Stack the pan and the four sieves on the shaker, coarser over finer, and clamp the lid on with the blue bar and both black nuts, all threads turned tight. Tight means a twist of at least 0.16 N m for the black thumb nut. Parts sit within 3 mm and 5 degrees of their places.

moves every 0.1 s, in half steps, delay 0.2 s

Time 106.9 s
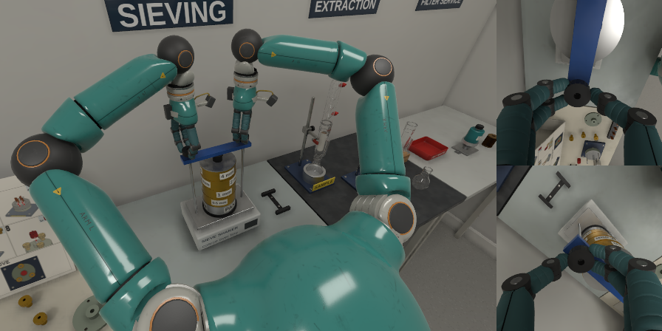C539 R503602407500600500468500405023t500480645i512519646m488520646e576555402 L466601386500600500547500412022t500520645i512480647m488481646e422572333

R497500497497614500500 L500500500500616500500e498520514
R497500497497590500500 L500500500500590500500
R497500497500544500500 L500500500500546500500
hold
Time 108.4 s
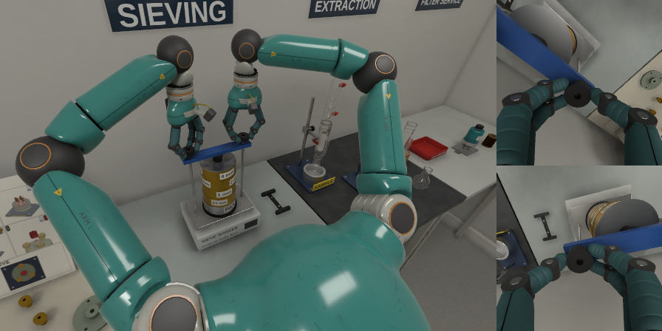C539 R502602406500600500406500467024t500478646i512519646m488519646e576554400 L466601386500600500460500408024t500521645i512480647m488480647e421574335

R499502501500388500500t500498500m500504500 L500500500500390500500t500505500i500495500m500496500
R499500501501384501500m500502500 L500500500501384499500i500497500
R500500500501382501500t500499500i500502500m500501500 L500500500501382499500t500502500m500498500
R500500500501382501500t500499500 L501500501500382500500e508476485
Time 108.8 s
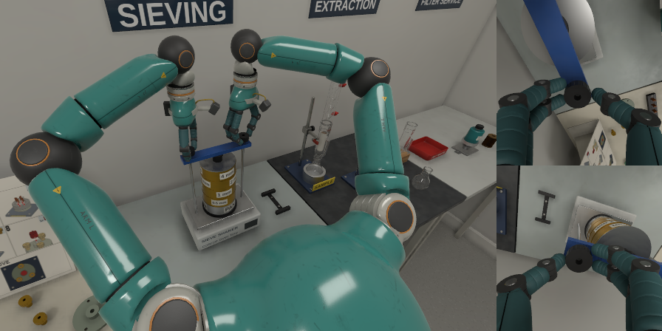C539 R502602406500600500442500419032t500475645i512524646m488524646e575558404 L466601386499600500518500402032t500525645i512475647m488476647e422570333

R500500500500384500500m500501500 L500500503500384500500
R500500500500386500500e495512509 L501498501500386500500
R499500499501386501500 L499500501500386500500
R499500499501384501500e495514509 L499500501500384500500e511476485
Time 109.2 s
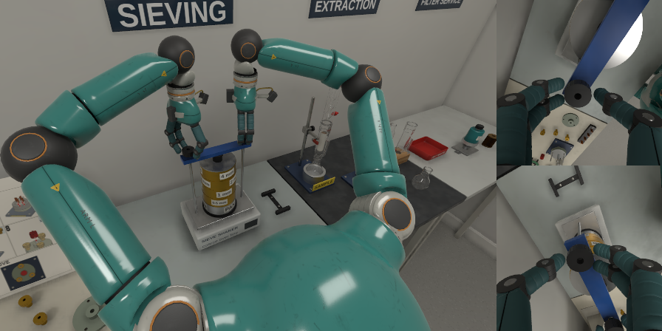C539 R502601406500600500526500403034t500474645i512525646m488525646e574564409 L466601386500600500588500452036t500527645i512474647m488474647e423566330

R499502499501382501500 L499500501500382500500
R499500499501382501500 L500500500501382499500
R501500499501382501500 L499500501500382500500e512476484
R501500499501382501500 L499500501500384500500
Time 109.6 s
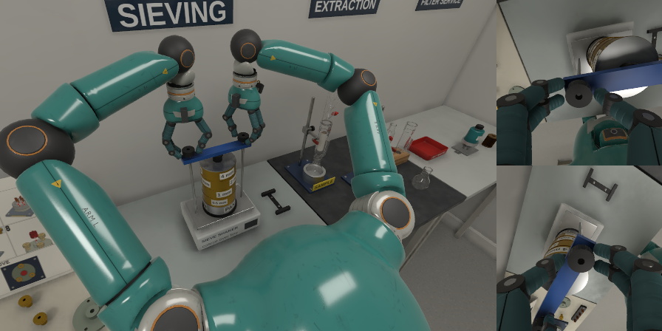C539 R502602406500600500591500458035t500474645i512525646m488525646e573567411 L466601386500600500593500536036t500527645i512474647m488474647e426561327

R501500499501384501500e491518510 L499498501501384501500
R500500500503386500500e492512506 L497500500500386500500
R501500499501388501500e496508504 L499500499500388500500
R501500499501388501500e503498500 L499500499500388500500e503496497
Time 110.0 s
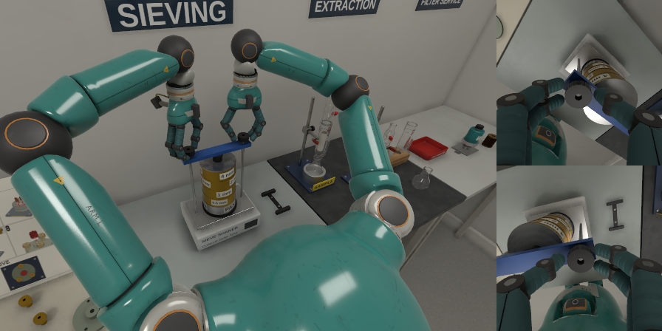C539 R502602406500600500590500544035t500474645i512525646m488525646e571572414 L466601387500600500531500595036t500527645i512474647m488474647e428556324

R503500500501388501500 L500500500500388500500
R500500500501386501500e500500500 L497502500500388500500e497504500
R500502500500386500500e500498500 L500500500500388500500e497504500
R503498500501388501500e499502501 L499500499501388499500e499500499
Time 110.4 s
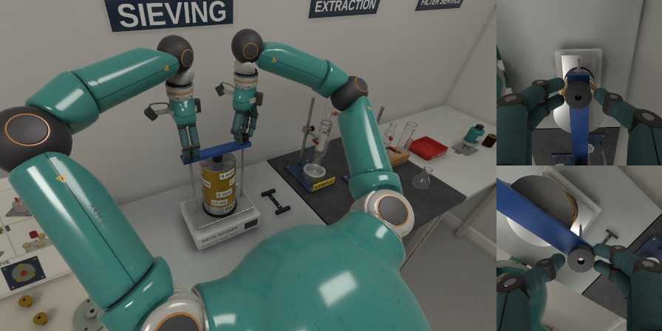C539 R502601405500600500527500596035t500474645i512525646m488525646e570573414 L465601386500600500450500587036t500527645i512474647m488474647e430554322

R501500501501388501500e501502501 L500498497501388499500e496502499
R501500501501386501500 L500500497500386500500
R501500501501386501500e493514507 L500500500500388500500
R501502501501384501500 L501500499500386500500
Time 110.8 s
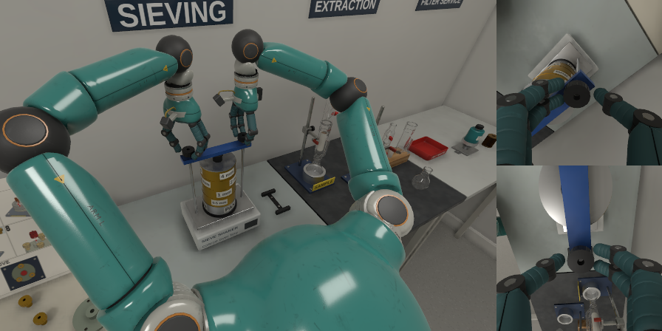C539 R502602405500600500445500584035t500474645i512525646m488525646e571573414 L465601386500600501402500520036t500527645i512474647m488474647e429554322

R501500501501402501500 L501500499500402500500
R499500501500446500500 L500500500500446500500
hold
L499500499500498500500
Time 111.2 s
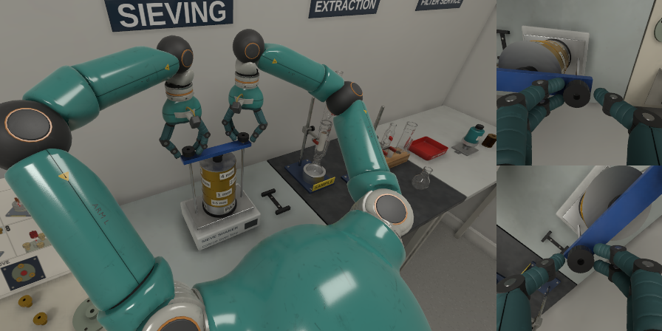C539 R502602406499600500401499517035t500474645i512525646m488525646e569577416 L466601386500600500418500443036t500527645i512474647m488474647e432550320

hold
L500500500
Rt500504500i500495500m500496500 Lt500495500i500506500m500505500
R501502499500504500500e507490495 L501500501500504500500
Rt500504500e509484492 L501500501500506500500m500505500e492510506
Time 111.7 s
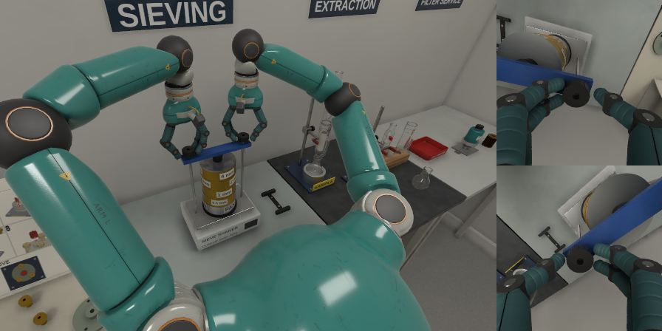C539 R502602406500600500401500510035t500474645i512525646m488525646e568578416 L465601386500600500423500437036t500527645i512474647m488474647e433550320

R501500499500504500500t500504500i500495500m500496500 L501500499500506500500t500495500i500501500m500505500e489512506
R500498500500508500500t500504500i500495500m500496500e505486494 L499500499500506500500t500495500m500505500e489510506
R500500500500512500500t500504500i500501500m500501500e507484493 L500500500500510500500t500498499i500503499m500502499e489512506
R500500500500530500500t500504499i500497499m500498499e511476488 L500500500500530500500t500494497i500509497m500507497e484520512
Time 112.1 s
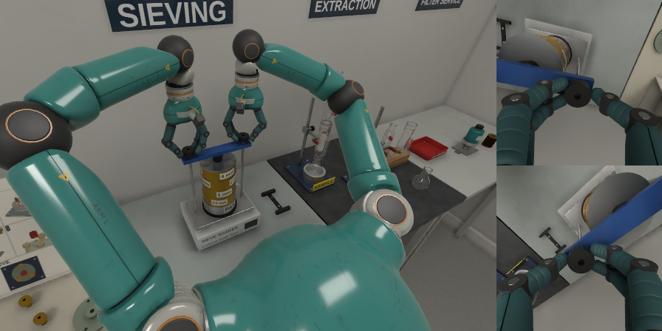C539 R503602406500600500401500512027t500477645i512521647m488522646e570575415 L466601386500600500421500439027t500522645i512479647m488478647e431552321

R500500500500570500500t500509496i500493497m500493497 L500502500500572500500t500488495i500513496m500511496
R499500499500604500500t500514494i500488496m500488496e511474485 L499500501500604500500t500486495i500513496m500512496
R497500497499614499500i500488496m500489497 L499500501500614500500
R499498499499618499500t500514495e506474484 L501500501500618500500t500490497i500509498m500508498
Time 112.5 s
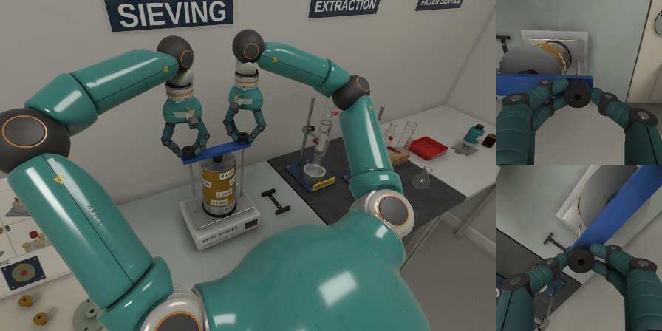C539 R503602406500600500409500540024t500479645i512520647m488521646e572571413 L466601386500600501407500464023t500520645i512480646m488480646e428556323

R499498499499618499500 L501500501499618501500t500491497i500508498
R499498499499616499500 L501500501499616501500m500507498
R497500500499614499500 L501500501500614500500e494518513
R497500500500614500500 L503500500500614500500e496510507
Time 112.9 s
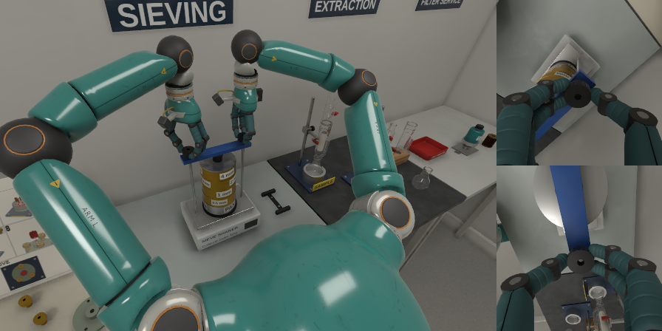C539 R502602405500600500462500593023t500480645i512519646m488520646e573566410 L466601386500600500408500539023t500520645i512481647m488480646e425561327

R499498499500614500500 L503500500500614500500
R497500500499616501500 L503500500500618500500
R497500500499618499500 L503500500500618500500t500488496i500509497m500509497e494520513
R500498500499618499500 L504500498500618500500i500510497
